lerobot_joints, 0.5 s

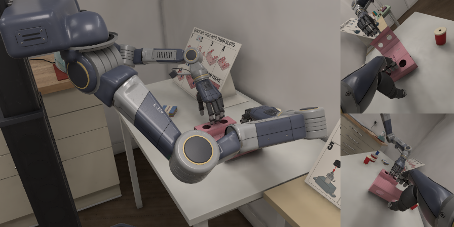R joints 54 58 -69 54 118 -94 -96, 495 -236 872, -1 48 -88, -2 88 48, 66, tips 15 7 125, 21 88 125, 4 88 125, -12 85 122, -27 84 111. L joints 33 57 -81 76 87 -65 -56, 487 38 808, 1 -2 -100, -2 100 -2, 69, tips 15 -5 124, 21 -88 125, 4 -89 125, -13 -89 122, -27 -91 109. Torso joints 550. Base. Camera -2 -917 1391, 30 84 -46, 92 -38 -10
{"right_j1.pos": 54.4, "right_j2.pos": 58.3, "right_j3.pos": -69.3, "right_j4.pos": 54.5, "right_j5.pos": 118.0, "right_j6.pos": -93.8, "right_j7.pos": -96.0, "right_grip.pos": 69, "right_thumb_x.pos": 15.3, "right_thumb_y.pos": 7.4, "right_thumb_z.pos": 124.8, "right_index_x.pos": 20.7, "right_index_y.pos": 88.1, "right_index_z.pos": 125.3, "right_middle_x.pos": 4.2, "right_middle_y.pos": 88.5, "right_middle_z.pos": 125.4, "right_ring_x.pos": -12.3, "right_ring_y.pos": 85.3, "right_ring_z.pos": 121.5, "right_little_x.pos": -26.9, "right_little_y.pos": 84.1, "right_little_z.pos": 110.6, "left_j1.pos": 32.9, "left_j2.pos": 57.4, "left_j3.pos": -81.5, "left_j4.pos": 75.7, "left_j5.pos": 86.6, "left_j6.pos": -65.1, "left_j7.pos": -55.7, "left_grip.pos": 72, "left_thumb_x.pos": 15.1, "left_thumb_y.pos": -4.7, "left_thumb_z.pos": 124.3, "left_index_x.pos": 20.8, "left_index_y.pos": -88.4, "left_index_z.pos": 125.3, "left_middle_x.pos": 3.8, "left_middle_y.pos": -89.0, "left_middle_z.pos": 125.2, "left_ring_x.pos": -12.8, "left_ring_y.pos": -89.0, "left_ring_z.pos": 121.6, "left_little_x.pos": -27.5, "left_little_y.pos": -90.7, "left_little_z.pos": 108.7, "t1.pos": 550.1, "forward.pos": 0.0, "left.pos": 0.0, "turn_left.pos": 0.0}

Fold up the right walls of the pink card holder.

{"right_j1.pos": 54.3, "right_j2.pos": 58.9, "right_j3.pos": -69.2, "right_j4.pos": 53.4, "right_j5.pos": 117.8, "right_j6.pos": -94.5, "right_j7.pos": -96.2, "right_grip.pos": 62, "right_thumb_x.pos": 14.8, "right_thumb_y.pos": 9.3, "right_thumb_z.pos": 124.4, "right_index_x.pos": 20.7, "right_index_y.pos": 83.7, "right_index_z.pos": 125.2, "right_middle_x.pos": 4.3, "right_middle_y.pos": 84.5, "right_middle_z.pos": 125.4, "right_ring_x.pos": -12.4, "right_ring_y.pos": 84.6, "right_ring_z.pos": 121.6, "right_little_x.pos": -27.8, "right_little_y.pos": 87.1, "right_little_z.pos": 109.3, "left_j1.pos": 32.0, "left_j2.pos": 57.4, "left_j3.pos": -82.0, "left_j4.pos": 74.9, "left_j5.pos": 86.1, "left_j6.pos": -65.1, "left_j7.pos": -55.3, "left_grip.pos": 77, "left_thumb_x.pos": 15.1, "left_thumb_y.pos": -4.1, "left_thumb_z.pos": 124.3, "left_index_x.pos": 20.7, "left_index_y.pos": -88.3, "left_index_z.pos": 125.3, "left_middle_x.pos": 2.9, "left_middle_y.pos": -99.2, "left_middle_z.pos": 126.4, "left_ring_x.pos": -12.7, "left_ring_y.pos": -88.7, "left_ring_z.pos": 121.6, "left_little_x.pos": -28.0, "left_little_y.pos": -91.3, "left_little_z.pos": 109.0, "t1.pos": 549.6, "forward.pos": 0.0, "left.pos": 0.0, "turn_left.pos": 0.0}
